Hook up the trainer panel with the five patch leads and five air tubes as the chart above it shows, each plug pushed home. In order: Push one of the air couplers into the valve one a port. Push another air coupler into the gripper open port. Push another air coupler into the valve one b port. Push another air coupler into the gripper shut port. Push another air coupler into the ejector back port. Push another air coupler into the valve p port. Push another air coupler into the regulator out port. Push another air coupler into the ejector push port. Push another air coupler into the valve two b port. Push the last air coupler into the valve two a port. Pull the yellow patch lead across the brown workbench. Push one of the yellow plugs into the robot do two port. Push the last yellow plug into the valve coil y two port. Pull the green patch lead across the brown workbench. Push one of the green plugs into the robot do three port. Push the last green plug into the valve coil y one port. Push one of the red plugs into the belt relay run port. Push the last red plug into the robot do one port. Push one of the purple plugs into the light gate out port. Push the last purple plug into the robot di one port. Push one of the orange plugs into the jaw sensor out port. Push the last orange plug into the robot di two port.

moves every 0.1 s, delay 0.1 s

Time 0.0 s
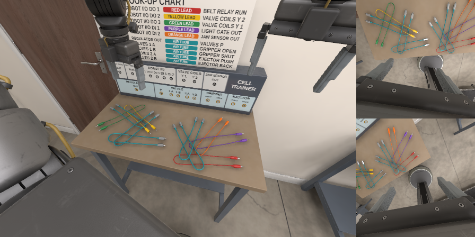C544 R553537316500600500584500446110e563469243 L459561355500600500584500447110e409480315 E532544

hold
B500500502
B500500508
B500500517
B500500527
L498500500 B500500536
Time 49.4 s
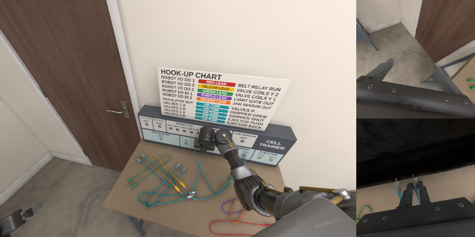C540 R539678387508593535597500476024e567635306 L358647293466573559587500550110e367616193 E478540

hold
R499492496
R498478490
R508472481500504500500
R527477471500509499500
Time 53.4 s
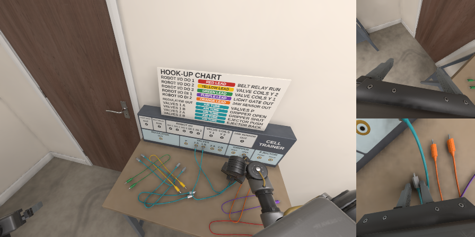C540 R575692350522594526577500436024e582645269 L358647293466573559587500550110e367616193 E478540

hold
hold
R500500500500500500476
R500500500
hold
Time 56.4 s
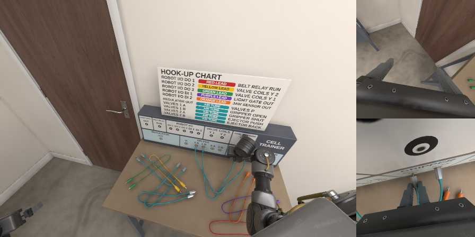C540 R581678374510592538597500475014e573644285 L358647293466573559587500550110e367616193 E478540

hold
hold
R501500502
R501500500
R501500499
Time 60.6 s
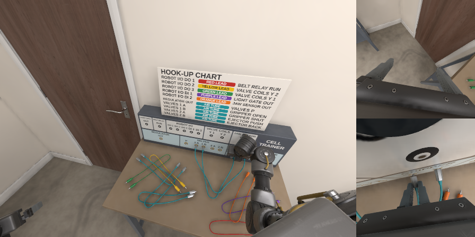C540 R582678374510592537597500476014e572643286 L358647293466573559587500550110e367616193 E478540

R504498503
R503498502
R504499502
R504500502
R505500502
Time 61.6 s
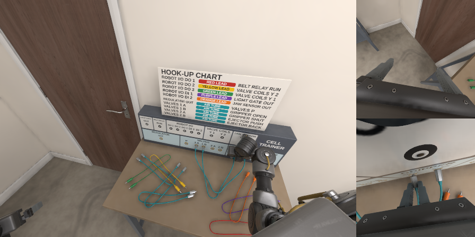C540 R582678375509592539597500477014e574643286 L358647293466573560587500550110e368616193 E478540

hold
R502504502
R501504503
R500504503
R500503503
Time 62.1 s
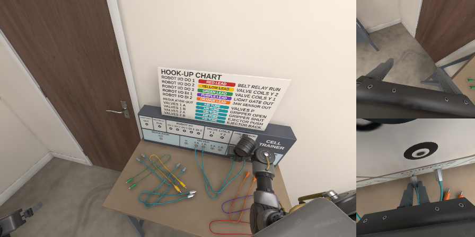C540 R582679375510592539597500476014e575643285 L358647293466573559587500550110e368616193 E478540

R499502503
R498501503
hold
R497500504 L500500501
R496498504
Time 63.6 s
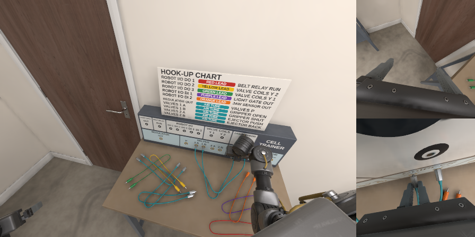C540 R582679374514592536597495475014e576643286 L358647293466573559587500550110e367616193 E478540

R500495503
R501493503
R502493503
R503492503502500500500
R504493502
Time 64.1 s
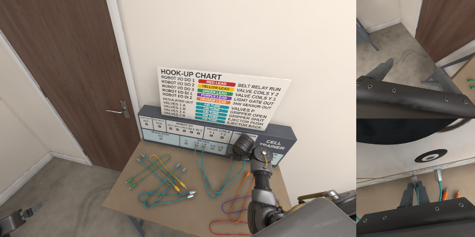C540 R582678374513593536597495476014e574643286 L358647293466573559587500550110e367616193 E478540

R504495502
R503497503
R502498503502501500500
hold
R501498503502501501500
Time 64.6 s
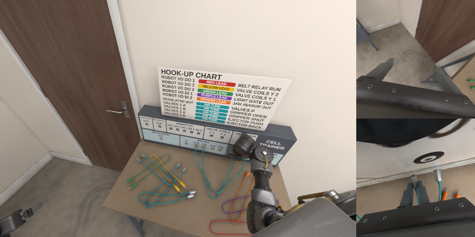C540 R582678374512592536597496476014e573643287 L358647293466573559587500550110e367616193 E478540

R501499503
R502499503
R504499502
R505500502
R506501502
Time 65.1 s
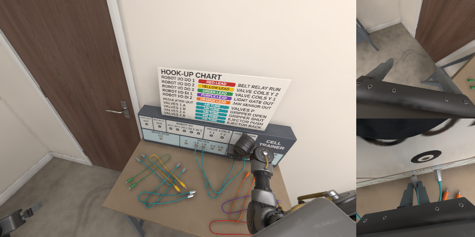C540 R582678374511592537597498476014e573643286 L358647293466573559587500550110e368616193 E478540

R506502502501501500500
R507503502
R508504501
R508505501
R507504502499502500500
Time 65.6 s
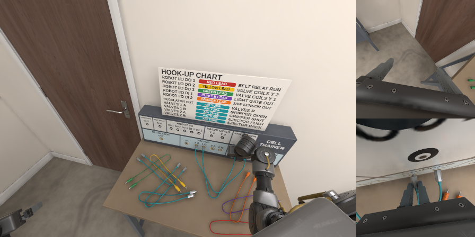C540 R583678375510592539597499477014e575643286 L358647293466573560587499550110e368616193 E478540

R505503502499502502500
R502501502500502503500
R501500503501502503500
R499499503501502503500
R499498503500502503500
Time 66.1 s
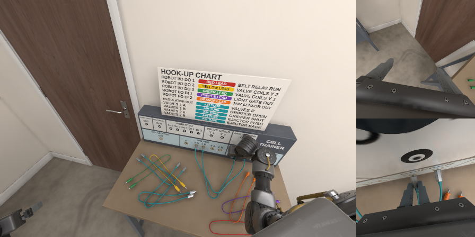C540 R582678374507592539597502477014e572643286 L358647293466573559587500550110e367616193 E478540

R498498503501501503500
R498498504
R499499503 L500500500
hold
R500499503
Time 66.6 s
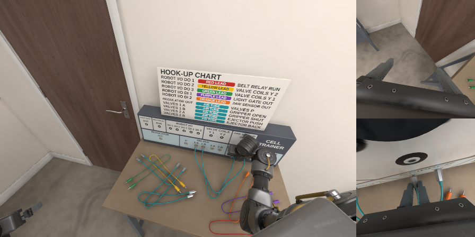C540 R581678375505592539597505475014e568643287 L358647293466573559587500550110e367616193 E478540

R500499503501500499500
R500499504
hold
R501499503500500499500
R500500503 L500500502
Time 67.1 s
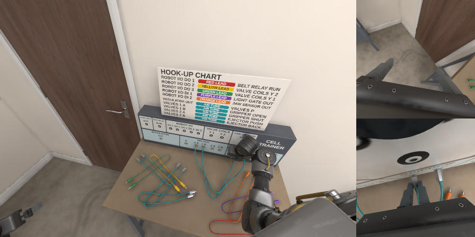C540 R581678375506592538597504475014e569643287 L358647293466573559587500550110e367616193 E478540

R499500504
R500500504
R501500503501499500500
hold
R501500503501500499500
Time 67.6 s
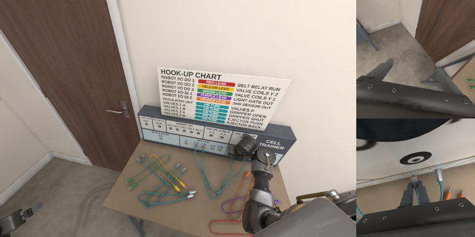C540 R581678375507592538597503475014e570643287 L358647293466573559587500550110e367616193 E478540

hold
hold
R500501504 L501500501
R499502504
R499503504
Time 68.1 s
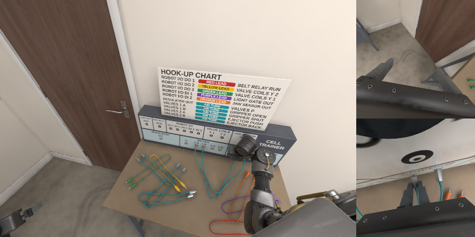C540 R582678375508592538597502475014e571643287 L358647293466573560587500550110e367616193 E478540

R498503503
R497503504
R496504504
R495505504
R495504505
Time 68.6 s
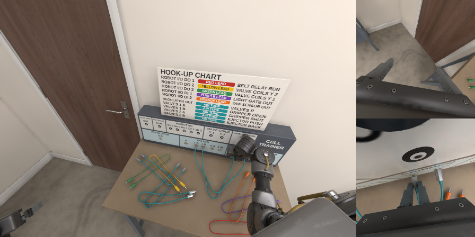C540 R581678375509592539597502474014e573643286 L358647293466573560587500550110e367616194 E478540

R493504505 L499501501
R495502504499498500500
R496501504499498498500
R498500504499497497500
R500499503499498497500
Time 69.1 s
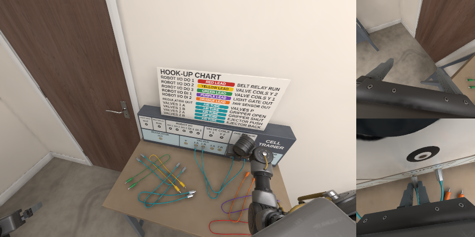C540 R581678375511592538597499474014e573643286 L358647293466573559587500550110e367616193 E478540

R501499503500498497500
R502499503500499497500 L500500502
R499500503500499497500
R499500503500500498500
R500500504
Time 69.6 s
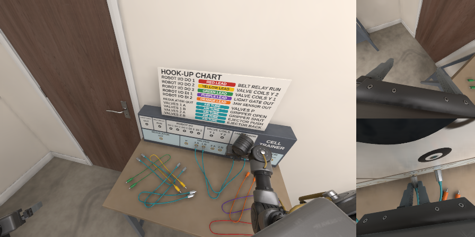C540 R582678375515592536597494475014e576643286 L358647293466573559587500550110e367616193 E478540

hold
R500500503
hold
hold
R501500503
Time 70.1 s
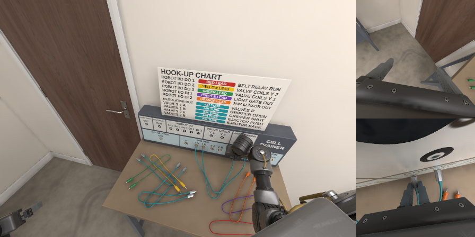C540 R582678375516592536597493475014e577642286 L358647293466573559587500550110e367616193 E478540

hold
R500499503
R499499504
L501500501
R499498503
R498497504
R498496504
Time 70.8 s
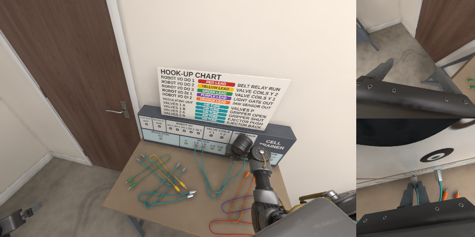C540 R581678375516592535597493475014e577642286 L358647293466573559587500550110e367616193 E478540

R497496504
R497494504
R498496504
R499498503
R500499503
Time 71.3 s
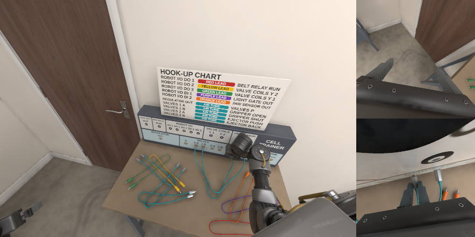C540 R581678375516593534596493475014e575642287 L358647293466573559587500550110e367616193 E478540

hold
R499499504
R499498504
R499497504
R498495504
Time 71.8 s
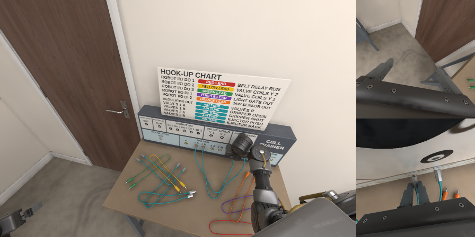C540 R581678375516592535597493475014e576642286 L358647293466573559587500550110e367616193 E478540

R498494504
hold
R500497504
R500498503
hold
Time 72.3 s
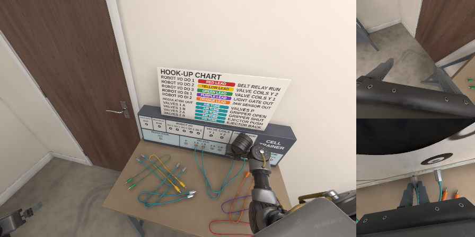C540 R581678375516593535597493475014e575643287 L358647293466573559587500550110e367616193 E478540

R500498503
R500498504
R500497504
R500496503
R500494503
R501493503
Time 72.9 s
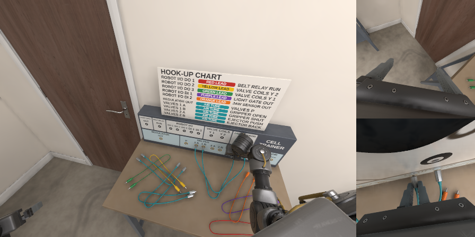C540 R582678375515592535597493475014e575642287 L358647293466573559587500550110e367616193 E478540

R501492503
R502491503
R502491503
R503492502
R504494502
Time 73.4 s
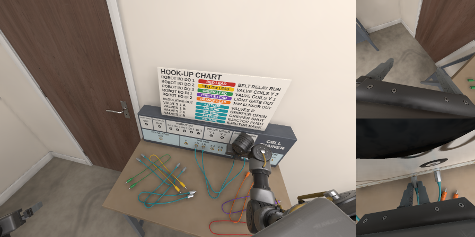C540 R582677375515593535597493476014e572643287 L358647293466573559587500550110e367616193 E478540

R505496502
hold
R505498502
R504499502502501500500
R503499502
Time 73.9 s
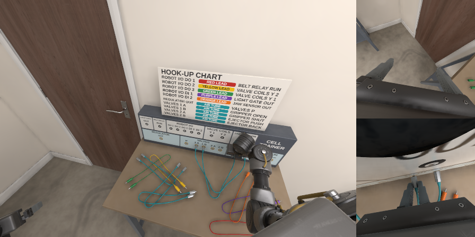C540 R582676375514592535597494476014e573643287 L358647293466573559587500550110e368616193 E478540

hold
hold
R505499507
R506499511
R507499513
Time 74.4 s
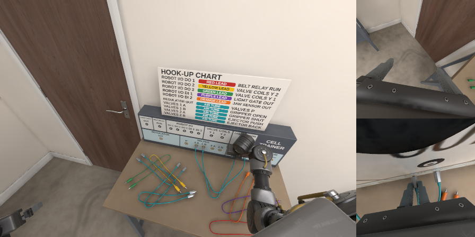C540 R582677376514592536597494477014e574643287 L358647293466573559587500550110e368616193 E478540

R507498514
hold
hold
R506498509
R505498504
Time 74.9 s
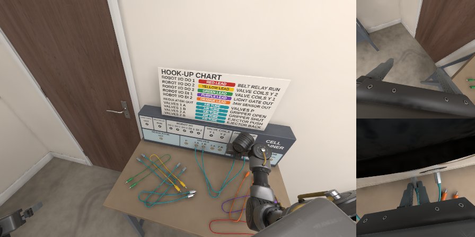C540 R583677377514593534597494477014e574642291 L358647293466573560587499550110e368616194 E478540

hold
hold
hold
R504498502
R503498500
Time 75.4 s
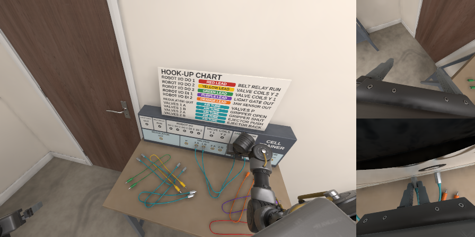C540 R582677376514593535597495476014e574642288 L358647293466573559587500550110e368616193 E478540

hold
hold
hold
R500499499500500500500
hold
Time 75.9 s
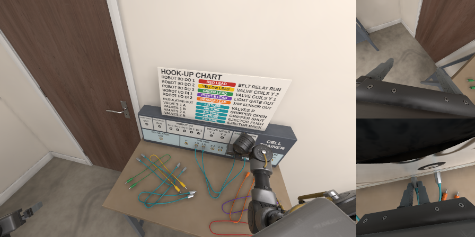C540 R582677375514592536597495476014e574643287 L358647293466573559587500550110e367616193 E478540

hold
R501499499
R500499499500500500500
hold
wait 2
R500499499500500500516 L500500499500500500460
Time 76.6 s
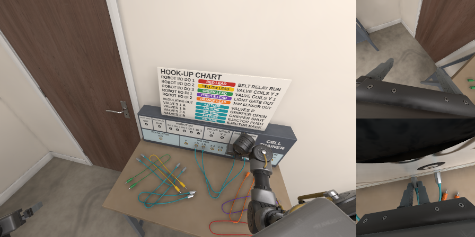C540 R582677375514592536597495477014e573643286 L358647293466573559587500550110e367616193 E478540

L500500499500500500460
L500500500500500500460
L500499500500500500460
L500499500500500500460
L500500500500500500460
L500500500500500500465
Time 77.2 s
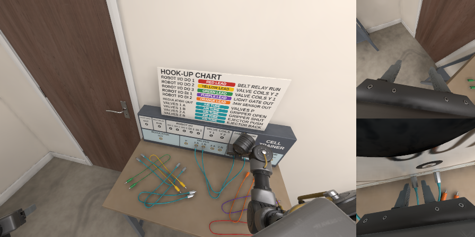C540 R582676375514592536597495477030e573643287 L358647293466573559587500550065e367616193 E478540

hold
hold
hold
hold
R500491498501501500500 L507500497
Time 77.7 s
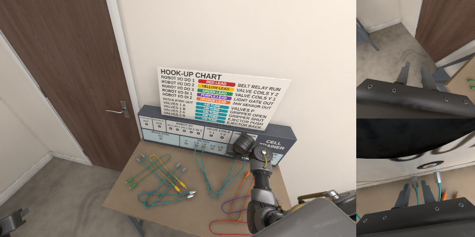C540 R582676375514592536597495477030e573643287 L358647293466573559587500550030e367616193 E478540

R500477495502501500500 L519500491
R495466494508499503500 L528500485e496494494
R489462496516495508500 L531500483e490487495
R488468497519494509500 L524500486e490487498
R490478498516496507500 L513501493e494493500
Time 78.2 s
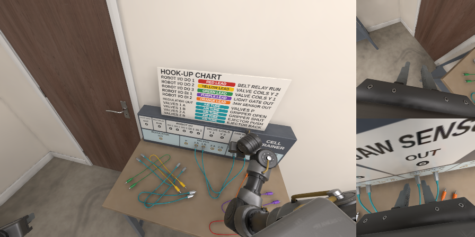C540 R579664374506587549598505480030e555644288 L368647288466573559587500550030e366614191 E478540

R493487499512497505500
R496490499510498504500e454482515
R495490499509498504500e450472526
R498489498509498503500
R497488497509498502500
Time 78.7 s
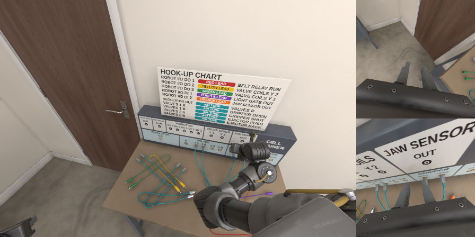C540 R576658373496576565598516487030e528635295 L370647287466573559587500550030e364612191 E478540

R501489496508498501500
R495490496507498502500
R492490497507497503500e493413566
R489490496507496502500e502420551 L501499500
R489489494507496502500e508431538
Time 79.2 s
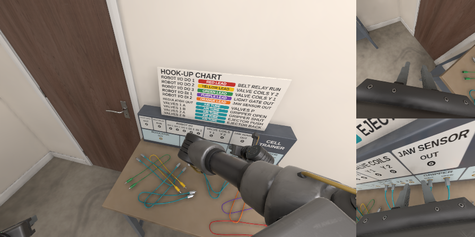C540 R574653372491566575598521494030e515600327 L370647287466573559587500550030e364612191 E478540

R490489494506497502500e506450523
R489488494506496502500e497465511
R484478489505493497500e481474497
R474466484503488490500e465478484
R471463479496486485500
